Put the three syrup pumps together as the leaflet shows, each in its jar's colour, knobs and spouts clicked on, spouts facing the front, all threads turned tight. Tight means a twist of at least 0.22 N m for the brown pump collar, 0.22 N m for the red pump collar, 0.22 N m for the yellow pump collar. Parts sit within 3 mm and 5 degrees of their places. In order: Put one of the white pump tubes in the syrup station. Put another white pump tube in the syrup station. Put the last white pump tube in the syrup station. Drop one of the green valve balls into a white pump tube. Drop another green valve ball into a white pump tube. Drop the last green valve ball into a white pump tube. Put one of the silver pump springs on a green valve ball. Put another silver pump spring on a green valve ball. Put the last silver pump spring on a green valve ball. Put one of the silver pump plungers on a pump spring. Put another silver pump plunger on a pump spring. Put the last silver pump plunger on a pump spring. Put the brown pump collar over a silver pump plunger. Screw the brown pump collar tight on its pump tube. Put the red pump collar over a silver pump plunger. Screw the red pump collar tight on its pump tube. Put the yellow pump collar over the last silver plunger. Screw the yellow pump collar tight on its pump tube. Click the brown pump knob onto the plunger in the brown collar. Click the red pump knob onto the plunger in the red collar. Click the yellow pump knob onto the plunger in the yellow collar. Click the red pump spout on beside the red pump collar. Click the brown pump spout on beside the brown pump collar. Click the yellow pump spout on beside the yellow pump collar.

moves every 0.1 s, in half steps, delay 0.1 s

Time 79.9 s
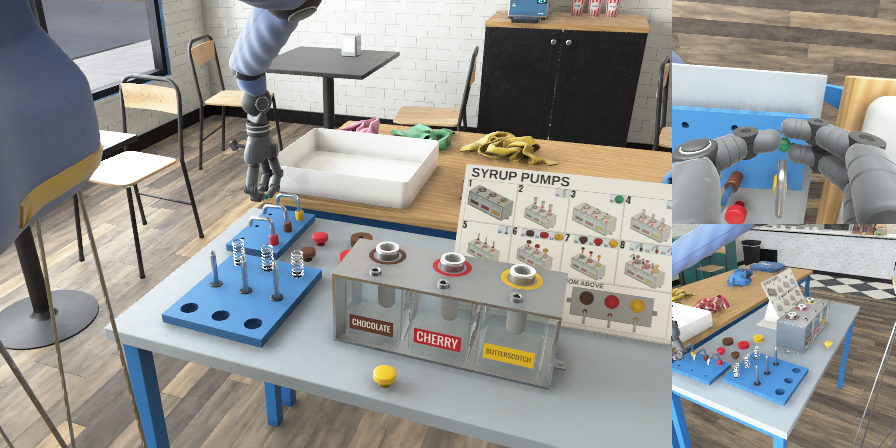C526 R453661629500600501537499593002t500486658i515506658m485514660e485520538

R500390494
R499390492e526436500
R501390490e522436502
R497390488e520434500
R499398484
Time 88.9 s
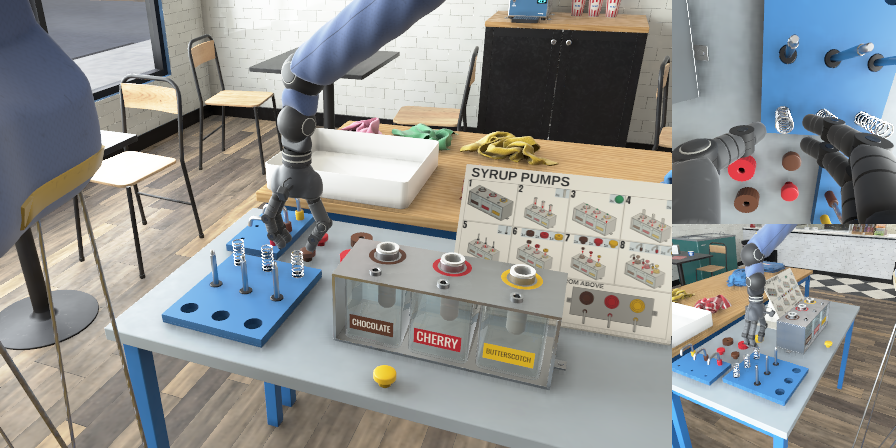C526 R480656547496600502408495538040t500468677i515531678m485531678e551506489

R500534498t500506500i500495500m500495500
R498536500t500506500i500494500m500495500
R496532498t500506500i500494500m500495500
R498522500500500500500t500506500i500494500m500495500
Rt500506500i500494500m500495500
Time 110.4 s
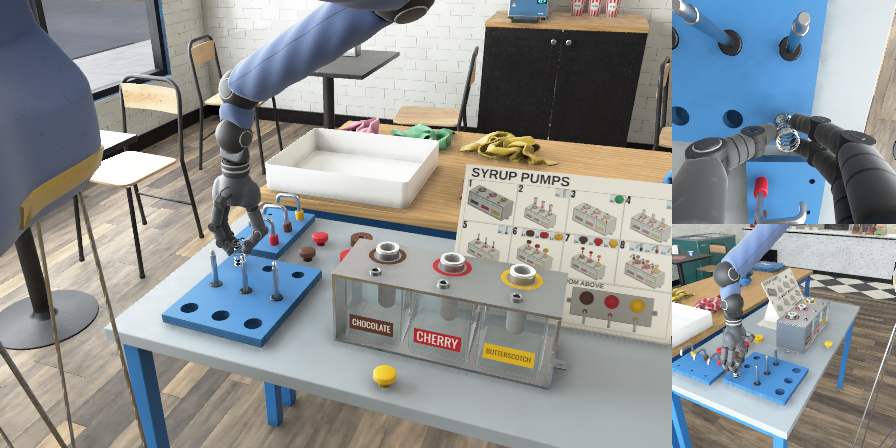C526 R445665562495600502408495538013t500481675i515516677m485518678e527522511

R498492498
R498476498e500484504
R500458498
R509440491
R525430480
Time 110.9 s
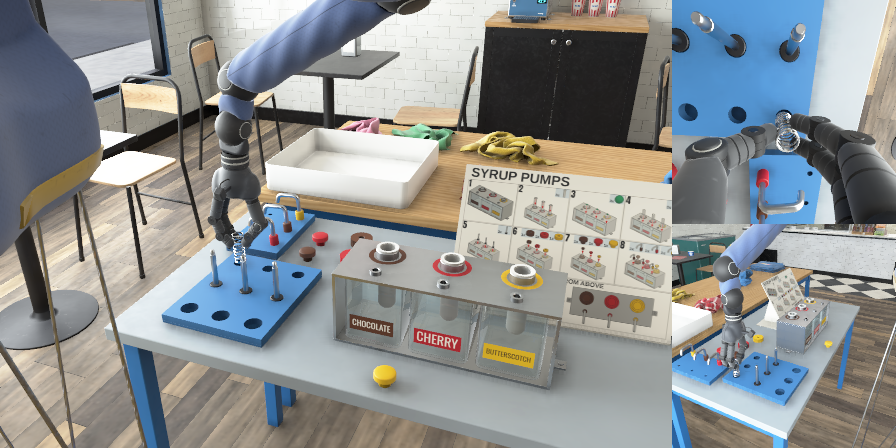C526 R446658561495600502408495538013t500481675i515516678m485518678e530517511

R544426468e549448464
R559430459
R569436454
R574444450
R574450448
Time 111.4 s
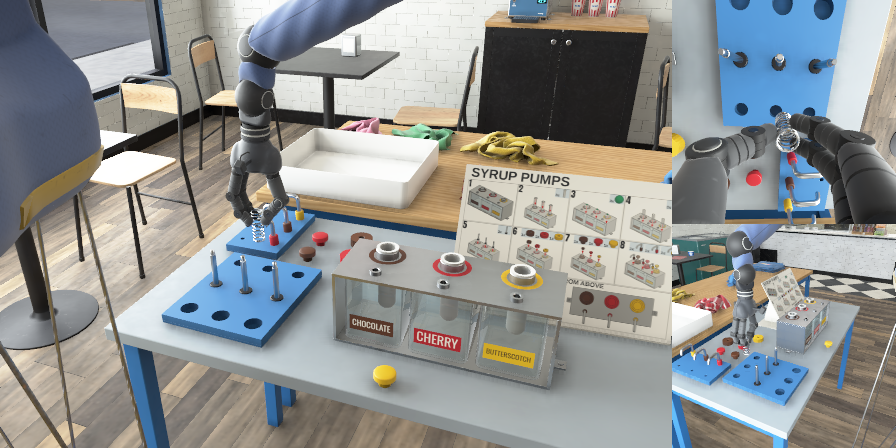C526 R463640550495600503408494538013t500481675i515516678m485518678e546504495

R576452448e556464423
R578456446e554464420
R578458446e555466411
R580460444
R580460446
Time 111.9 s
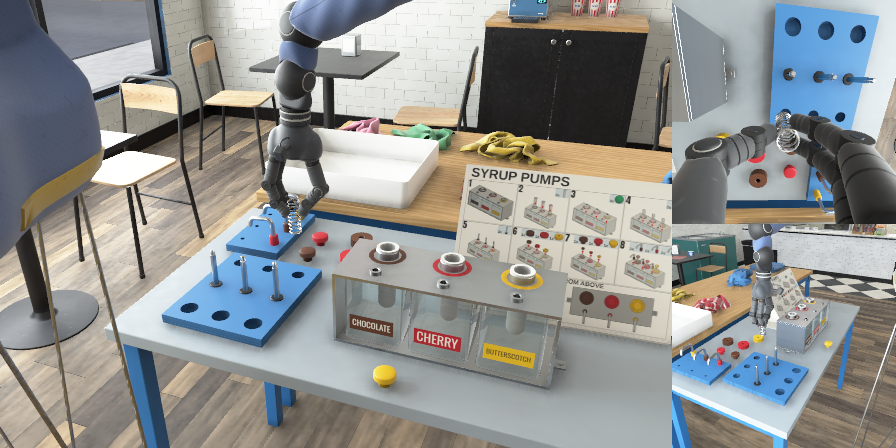C526 R484629536495600503408494538013t500481675i515516678m485518678e562495471

R580464446
R580466444e538480399
R582466443e532482397
R582468445e530484395
R582474443
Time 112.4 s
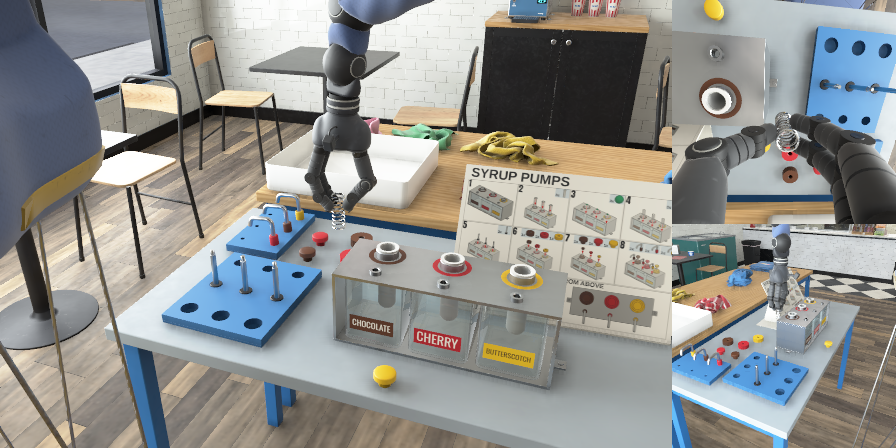C526 R507620521495600503408494538013t500481675i515516678m485518678e572490443

R580478444
R572490448
R561502459
R538516473
R517522487
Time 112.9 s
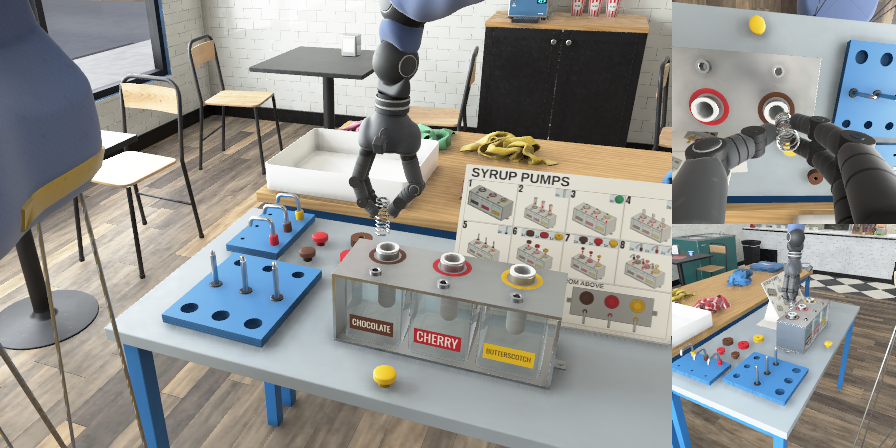C526 R525620509495600502408494538013t500481675i515516678m485518678e576491421

R504516496
hold
hold
hold
hold
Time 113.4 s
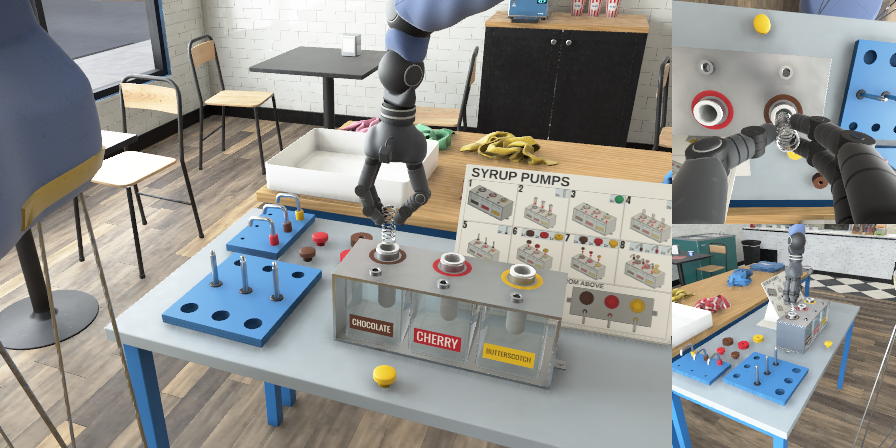C526 R526622509495600502408495538013t500481675i515516678m485518678e576491420

R496504498
R496512498
R496516498e500502504
R496518500502500500500e498502506
R496524500
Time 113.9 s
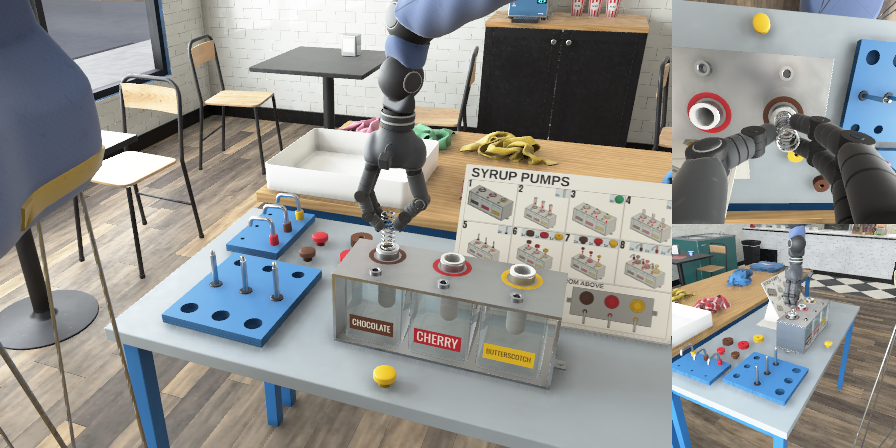C526 R526626509495600502408495538013t500481675i515516678m485518678e576492422

R498530498
R498532498
R498532498
R498518498
hold
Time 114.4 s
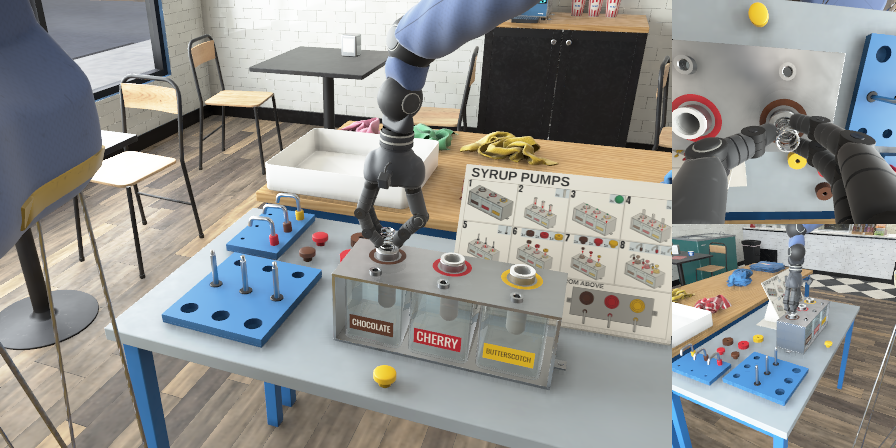C526 R526634509495600503408494538013t500481675i515516678m485518678e575495425

R498496498
hold
Rt500518493i500485494m500484494
Rt500506498i500495498m500495498
R498494498t500499500i500501500m500501500
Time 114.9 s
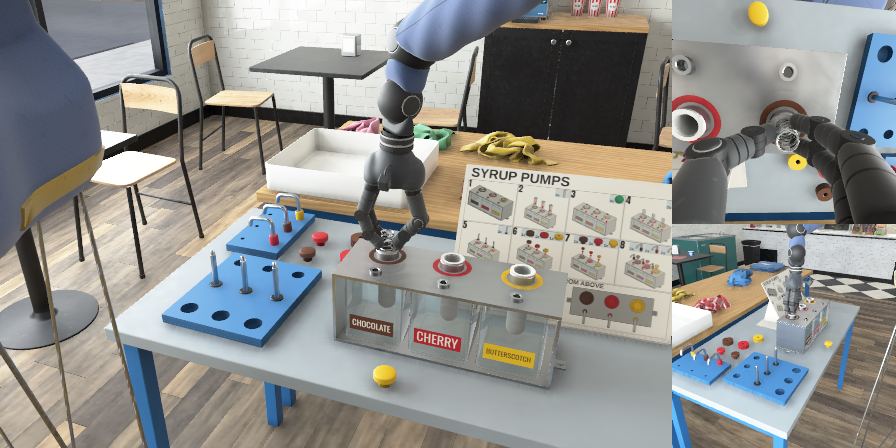C526 R526634509495600503408494538014t500480676i515516678m485518678e575495424

Rt500498500i500502500m500502500
Rt500498500i500503500m500503500
Rt500497500i500504500m500504500
R496494500t500490500i500513500m500510500
R496474500t500491500i500511500
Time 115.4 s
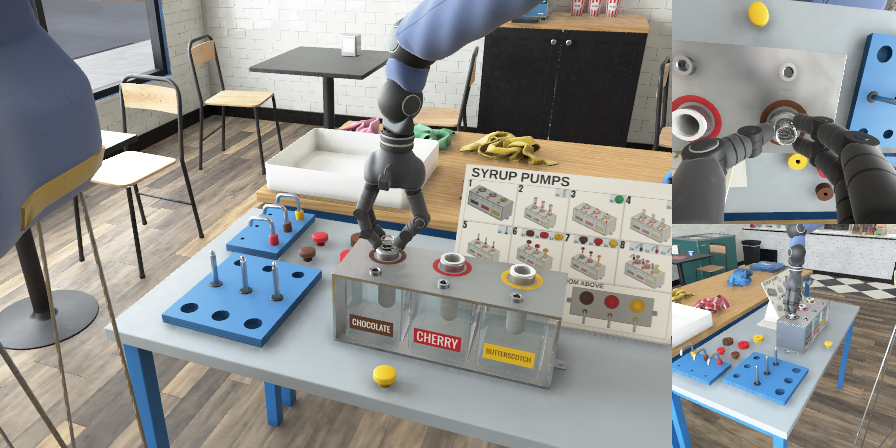C526 R526634509495600503408494538027t500474676i515523678m485524678e576495424

R494454500t500495500m500506500
R482448501t500499500m500502500
R462456507498500500500e498484522
R433474521
R410494529496500500500
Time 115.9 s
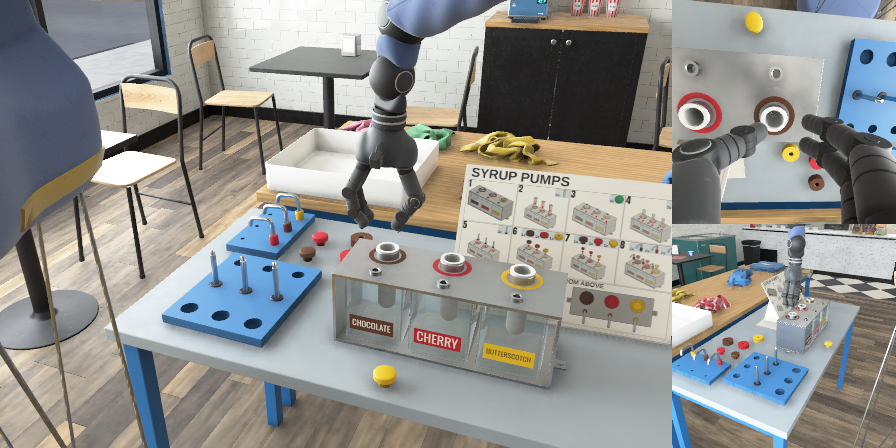C526 R518624511495600503408494538039t500469676i515530678m485530678e575491428

R398512532
R396522532496500502500e480512600
R396528528e474516600
R398530528498500502500e468522601
R400536528e462530599
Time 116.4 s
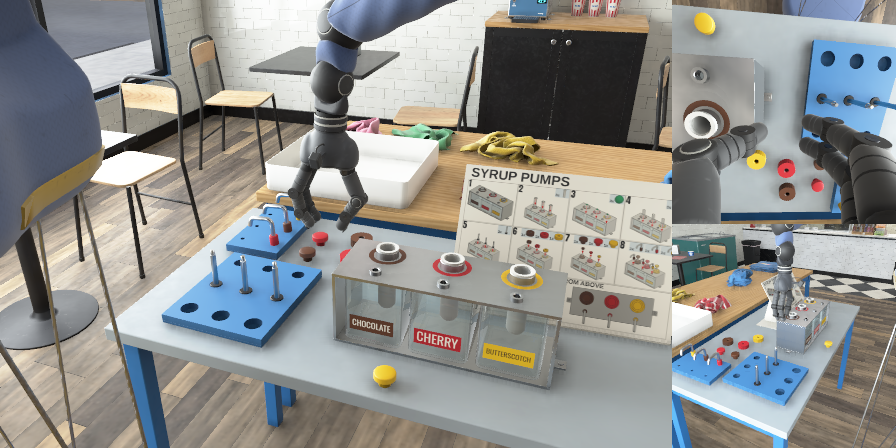C526 R491630520494600499408495539039t500469676i515530678m485530678e568495457

R404542530498498502500e457538596
R414552525e458542584
R427560520498500502500e461544569
R455554512
R478540504
